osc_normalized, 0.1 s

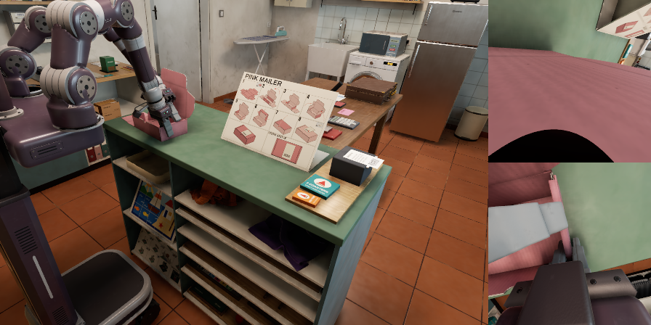R 433 -92 32, 25 -8 -96, -8 -99 7, 14. L 488 -86 77, 3 -71 -70, -2 -70 71, 0. Base. Camera -267 -1028 551, 69 52 -50, 62 -78 4

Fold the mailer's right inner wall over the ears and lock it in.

[0.000, 0.000, 0.000, 0.000, 0.000, 0.000, 0.78, -0.001, -0.001, -0.003, 0.000, 0.000, 0.000, 0.99, 0.000, 0.000, 0.000]
